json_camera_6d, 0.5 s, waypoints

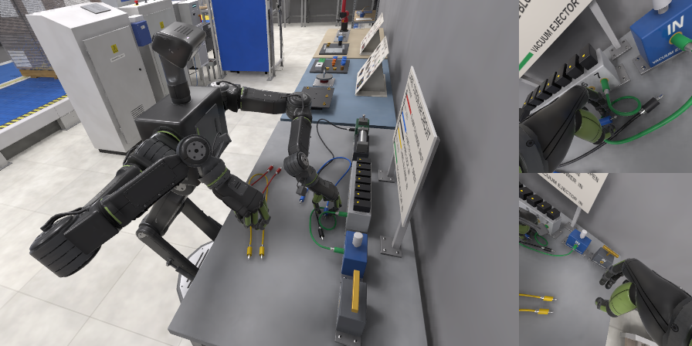R -21 117 675, 7 79 61, 93 17 -33, 24, tips 16 27 124, 24 66 125, 6 66 125, -10 40 66, -21 39 59. L 232 135 981, 7 78 62, -99 -3 15, 24, tips 16 -27 124, 24 -66 125, 7 -66 125, -10 -41 66, -21 -39 59. Base. Camera 749, -8 -79 -61
{"right": {"position": [-0.021, 0.117, 0.675], "rotation": [0.367, -0.591, 0.718, 0.927, 0.172, -0.333], "gripper": 0.024, "thumb": [0.016, 0.027, 0.124], "index": [0.024, 0.066, 0.125], "middle": [0.006, 0.066, 0.125], "ring": [-0.010, 0.040, 0.066], "little": [-0.021, 0.039, 0.059]}, "left": {"position": [0.232, 0.135, 0.981], "rotation": [-0.132, 0.621, -0.773, -0.989, -0.028, 0.145], "gripper": 0.024, "thumb": [0.016, -0.027, 0.124], "index": [0.024, -0.066, 0.125], "middle": [0.007, -0.066, 0.125], "ring": [-0.010, -0.041, 0.066], "little": [-0.021, -0.039, 0.059]}, "base": [0.000, 0.000, 0.000]}

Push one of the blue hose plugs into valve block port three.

{"right": {"position": [-0.021, 0.116, 0.675], "rotation": [0.367, -0.591, 0.718, 0.927, 0.171, -0.333], "gripper": 0.024, "thumb": [0.015, 0.027, 0.124], "index": [0.024, 0.066, 0.125], "middle": [0.007, 0.067, 0.125], "ring": [-0.010, 0.040, 0.066], "little": [-0.021, 0.039, 0.059]}, "left": {"position": [0.240, 0.132, 0.999], "rotation": [-0.286, 0.609, -0.740, -0.956, -0.124, 0.267], "gripper": 0.025, "thumb": [0.015, -0.027, 0.124], "index": [0.024, -0.066, 0.125], "middle": [0.007, -0.066, 0.125], "ring": [-0.010, -0.040, 0.065], "little": [-0.021, -0.039, 0.059]}, "base": [0.000, 0.000, 0.000]}
